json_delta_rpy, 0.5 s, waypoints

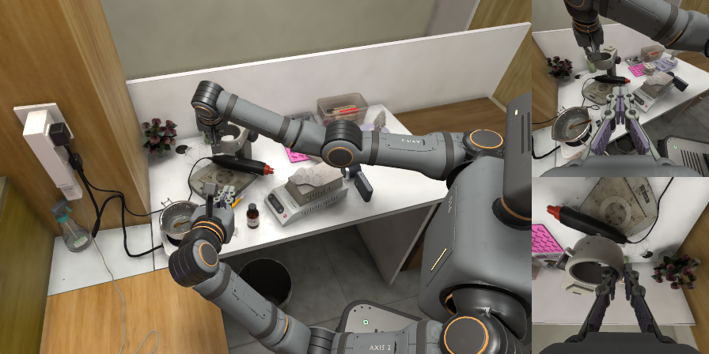R 733 -210 199, 24 -40 -89, 86 51 0, 11. L 573 29 274, 18 -93 -33, -98 -20 2, 0. Camera 313 477 899, 24 -62 -74, -94 -35 0

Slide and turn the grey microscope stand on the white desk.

{"right": {"position": {"x": -1.1, "y": 0.6, "z": 2.8}, "rotation": {"roll": -0.2, "pitch": 0.2, "yaw": 0.2}, "grip": 0.00}, "left": {"position": {"x": -0.5, "y": 0.0, "z": 0.4}}}
